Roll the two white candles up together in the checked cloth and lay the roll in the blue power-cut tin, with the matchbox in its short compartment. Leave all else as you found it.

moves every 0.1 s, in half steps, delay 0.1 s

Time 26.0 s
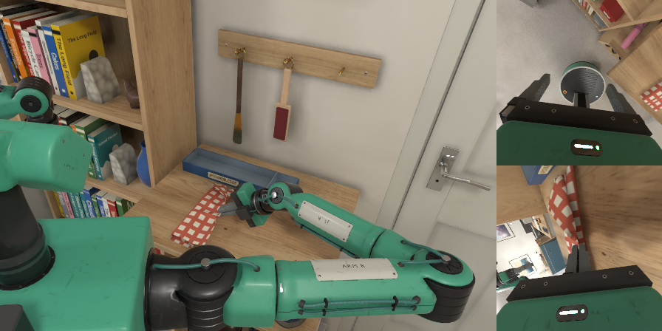C537 R491679434425556536551583476002e589634343 L385651433500600499600500509110e299610400

hold
hold
hold
R497496496502500501500
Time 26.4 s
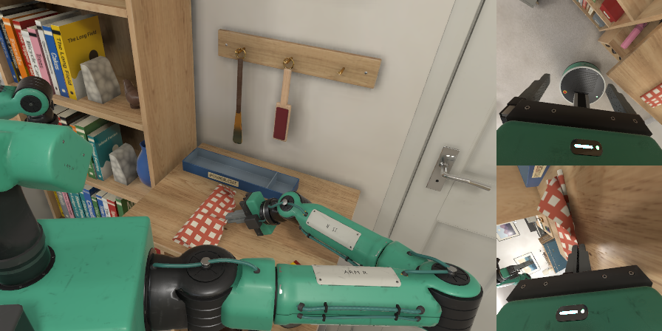C537 R495683433424553536548584477002e589634338 L385651433500600499600500509110e299610400

hold
hold
R498498499
hold
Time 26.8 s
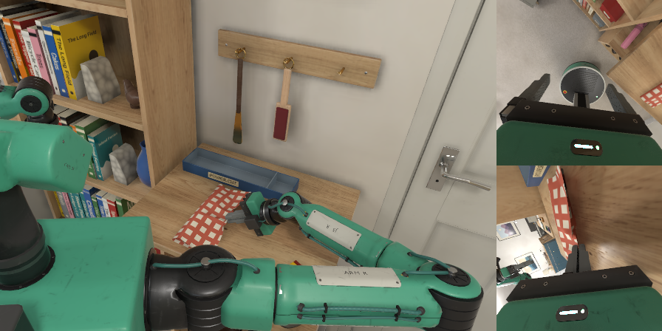C537 R495682433423553537548585478002e589634338 L385651433500600499600500509110e299610400

hold
hold
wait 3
R498498499500500500518
hold
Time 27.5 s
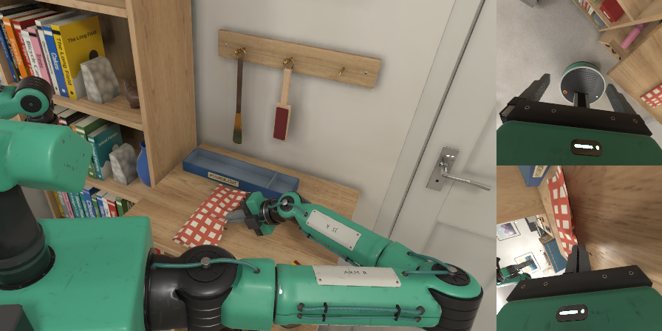C537 R495682433423553537548585478002e589634338 L385651433500600499600500509110e299610400

hold
hold
R499498497
R512488491498500499500
